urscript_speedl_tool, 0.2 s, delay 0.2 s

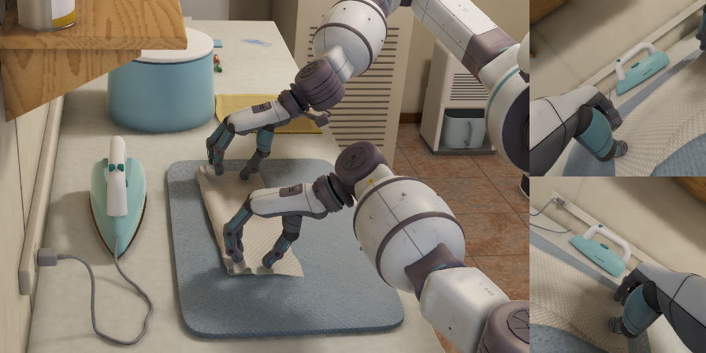R -19 810 1593, -29 96 -5, -95 -29 -14, 35, tips 21 31 153, 30 86 155, 5 86 155. L 29 809 1271, -29 96 0, 96 29 0, 35, tips 21 -30 154, 30 -85 154, 6 -85 155. Camera 851, 3 46 89, 100 -6 0

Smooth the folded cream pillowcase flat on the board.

speedl(in_tool([0.006, -0.002, -0.001, 0.00, 0.00, 0.00]), a=5) # right
rq_move(179) # right
set_thumb([0.000, 0.000, 0.000]) # right
set_index([0.000, 0.000, 0.000]) # right
set_middle([0.000, 0.000, 0.000]) # right
speedl(in_tool([-0.008, -0.029, 0.006, 0.00, 0.00, 0.00]), a=5) # left
rq_move(180) # left
set_thumb([0.000, 0.000, 0.000]) # left
set_index([0.000, 0.000, 0.000]) # left
set_middle([0.000, 0.000, 0.000]) # left
